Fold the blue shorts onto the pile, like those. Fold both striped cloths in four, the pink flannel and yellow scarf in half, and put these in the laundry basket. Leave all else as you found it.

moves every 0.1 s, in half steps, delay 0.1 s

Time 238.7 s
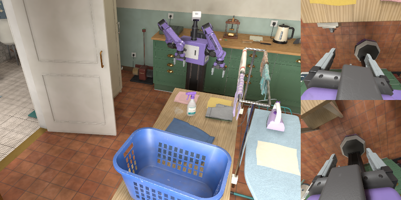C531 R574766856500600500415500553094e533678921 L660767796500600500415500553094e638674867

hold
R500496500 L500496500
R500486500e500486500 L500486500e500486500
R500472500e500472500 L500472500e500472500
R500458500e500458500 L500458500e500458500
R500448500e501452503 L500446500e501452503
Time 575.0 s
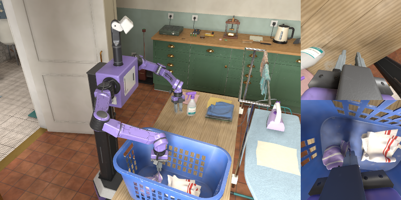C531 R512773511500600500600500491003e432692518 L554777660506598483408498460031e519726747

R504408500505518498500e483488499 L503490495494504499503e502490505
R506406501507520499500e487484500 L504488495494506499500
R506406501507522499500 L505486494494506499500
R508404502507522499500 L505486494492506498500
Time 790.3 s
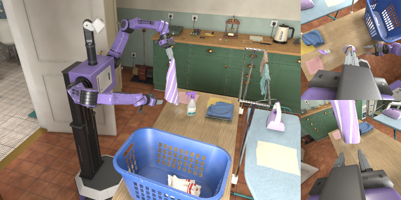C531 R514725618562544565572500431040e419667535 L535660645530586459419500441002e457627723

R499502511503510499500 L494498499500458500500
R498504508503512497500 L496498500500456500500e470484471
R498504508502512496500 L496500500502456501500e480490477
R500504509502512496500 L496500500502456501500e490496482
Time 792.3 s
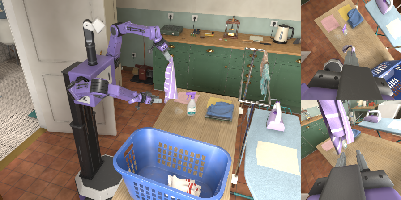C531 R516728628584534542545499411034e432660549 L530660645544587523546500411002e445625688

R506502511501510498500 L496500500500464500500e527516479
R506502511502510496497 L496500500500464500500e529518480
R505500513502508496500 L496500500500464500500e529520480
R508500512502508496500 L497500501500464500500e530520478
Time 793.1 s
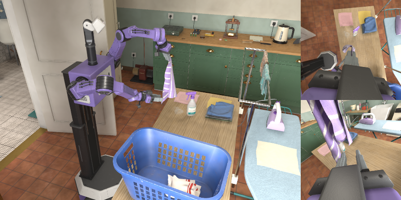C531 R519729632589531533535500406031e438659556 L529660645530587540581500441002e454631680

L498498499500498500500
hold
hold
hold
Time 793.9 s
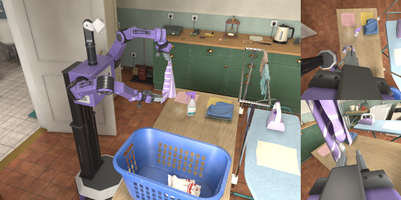C531 R519729632589531533535500406031e438659556 L529660645529587541582500443002e454632679

hold
hold
hold
hold
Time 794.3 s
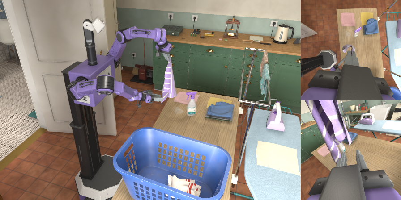C531 R519729632589531533535500406031e438659556 L529660645529587541582500442002e454632679

hold
hold
hold
hold
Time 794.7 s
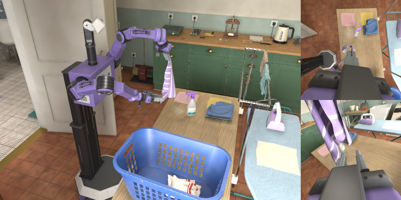C531 R519729632589531533535500406031e438659556 L529660645529587541582500442002e454632679

hold
hold
hold
hold
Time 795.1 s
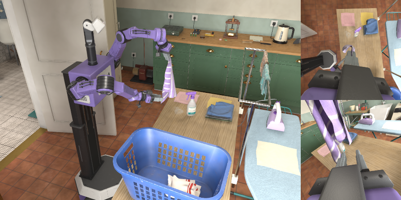C531 R519729632589531533535500406031e438659556 L529660645529587541582500442002e454632679

hold
hold
hold
hold
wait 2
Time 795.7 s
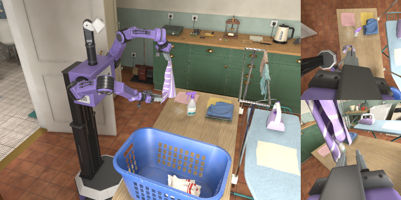C531 R519729632589531533535500406031e438659556 L529660645529587541582500442002e454632679

hold
hold
hold
hold
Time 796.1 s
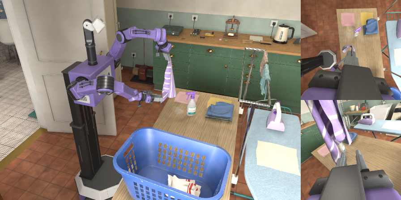C531 R519729632589531533535500406031e438659556 L529660645529587541582500442002e454632679

hold
R501500503499502497500
R504496506501508494500
R510490511502516490497
R524488515505524485500 L499500502
R536490517504528482500
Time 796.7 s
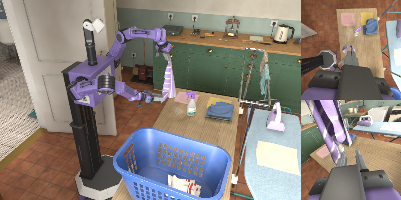C531 R520728633592527527528500404028e442660562 L529660645529587541582500443002e454632679

R551496519503524484500
R560502517502518490500
R563508511
R557510506501504498497
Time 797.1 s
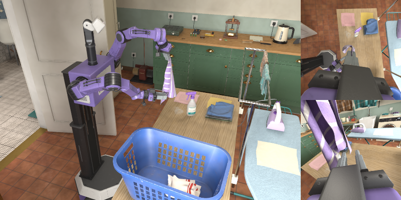C531 R528727636597518515515500401028e447663570 L529660645529587541582500443002e454632679

R537508502
hold
hold
R498498499500498500489
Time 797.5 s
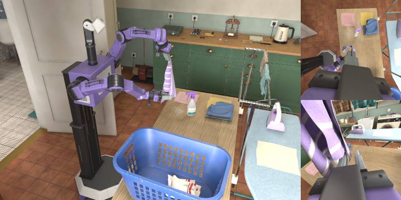C531 R536729637598518513514500401025e450666573 L529660645529587541582500442002e454632679

hold
R500500500
hold
R500500500500500500485
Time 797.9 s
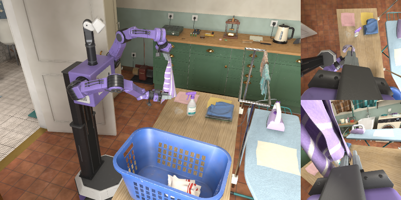C531 R536729637597517514514500401014e450666573 L529660645529587541582500442002e454632679

hold
hold
hold
R500500500
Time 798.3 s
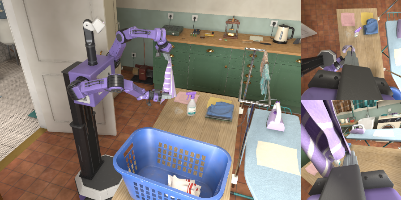C531 R536729637597517514514500401002e449666573 L529660645529587541582500443002e454632679

hold
hold
hold
hold
R495500497498496504500 L500502504500512500500
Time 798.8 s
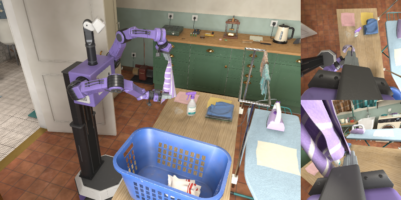C531 R536729637597517514514500401002e450666573 L529660645529587541582500443002e454632679

R490500493497492507500 L501504512499524502500
R487498490495490511500 L500504515498532504500
R484496491497488512500 L499504517498534504500e490474555
R484496491497488512500 L500504515498536504500e493478558
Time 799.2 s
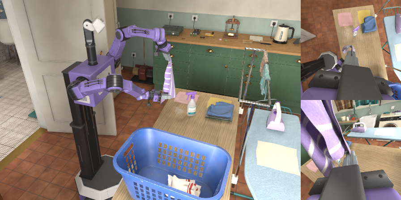C531 R535729636596522518519499402002e447664569 L529661647533587536572501431002e452627687

R484496491497488512500 L500506515499536502500e493480558
R484496491497488512500 L500508515499536502500
R483494490497488512500 L497508516498536504500
R482494487497488512500 L497506516498538504500
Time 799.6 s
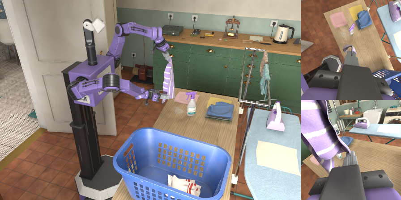C531 R532728634592530525526499404002e443661564 L529662650539588527554501416002e450624698

R481494489495486511500 L496508518498538504500
R481492489495486511500 L496510518498538504500
R481492489496486514500 L496512518498538504500e516504576
R479492488496488514500 L496510518498540504500e530514584
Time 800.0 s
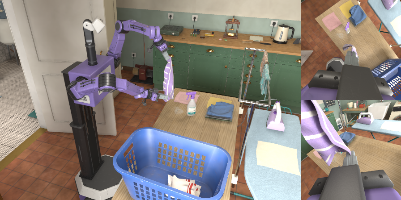C531 R528727632587537532535498406002e438657559 L529664653542589515532501405002e451623710

R479492488496486514500 L495512520498540504500e538522586
R477492487496486514500 L497512521498540504500e538530584
R478490485496486514500 L497512521498540504500e540536580
R475488486494486513500 L495514520500540504500e543542575
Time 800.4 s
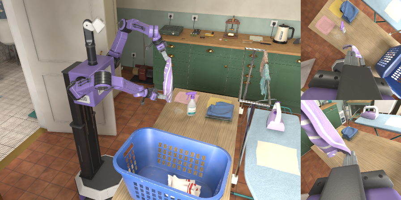C531 R524725629581546538543499410002e433652557 L528666657543590503507500400002e458628726

R475488486491486514500 L493514521502540505500e542546568
R474488486488484516500 L492516523504542506500e539548560
R473486483487484518500 L494518523503542508500e529544551
R471482482485484517500 L491520524505542509500e521538545
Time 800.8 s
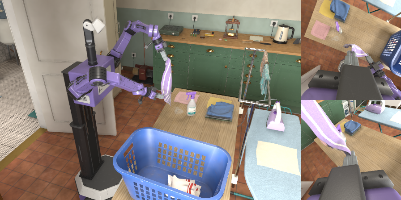C531 R519723626572555542551499414002e426643560 L527669661539592493480501402002e465637737

R469480481485484517500 L489520524506542507500e515534540
R468480479485484517500 L486522525506542507500e514534537
R468478479485482517500 L486522525506542507500e512534536
R468476479485482517500 L486524525507542510500
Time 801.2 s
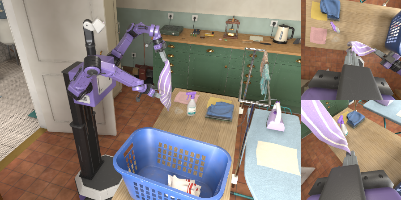C531 R513719623561566543560497420002e419633568 L525673665532594486454503411002e468643745

R467474480485484519500 L486524525507542510500
R466474482485484519500 L484526526505542509500
R466474482485484517500 L484526526506540507500
R465474484485484517500 L482524525506540507500
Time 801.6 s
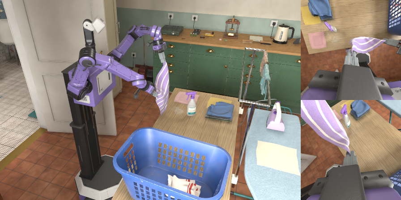C531 R507714619548577542568497427002e412626576 L522678670523596482432502427002e469649750

R467476485485484517500 L483524523506540507500
R468474488485484517500 L484522521505540509500
R471476491485482517500 L484522521505540509500e509528515
R471478496484484515500 L484520521508540506500
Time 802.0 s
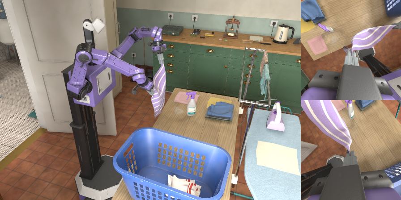C531 R501710616535585539576499435002e408624581 L519682674513597481415501447002e470654754

R471478496483484514500e488490536 L485520522509540504500
R470478497481484513500e487490538 L484518521510538502500
R472476498479484512500 L483518518511538501500
R471478500479484512500 L483516518511538501500
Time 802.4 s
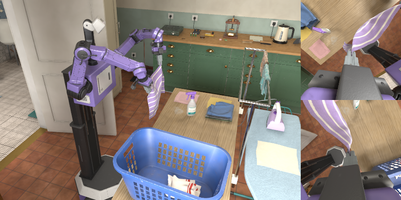C531 R496706616523592532582499443002e406622588 L516686678506598484405501470002e471657756

R471478500480486510500e491496516 L483516518511536501500
R472480498482486511500e493498501 L485516519511536501500
R474478499482486511500e496500494 L484516517511536501500
R473478501482486511500e500500491 L482516516511536501500
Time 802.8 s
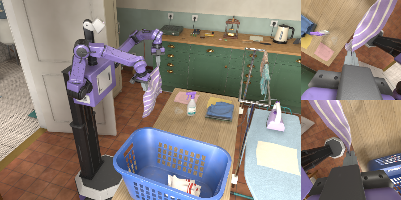C531 R490701616514597521587498451002e404621589 L513689682503599489400502494002e471659757

R474478504482486511500e501500489 L484514517511534501500
R474478504480486510500e502502490 L484514517508534502500
R474480504480486510500e504502491 L484514517508534502500
R473478505482486511500e504502491 L482514516509534500500
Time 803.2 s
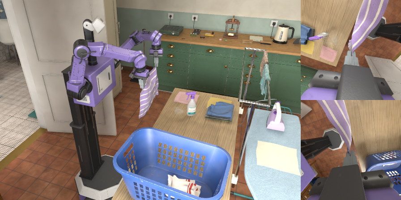C531 R485697616506599509591498459002e404622587 L510692685501600495401501517002e470661759

R475480506484486510500e506502492 L483512514509532500500
R483486503489492506500e507502494 L489508510506522501500
R493494501494496504500e503502497
hold
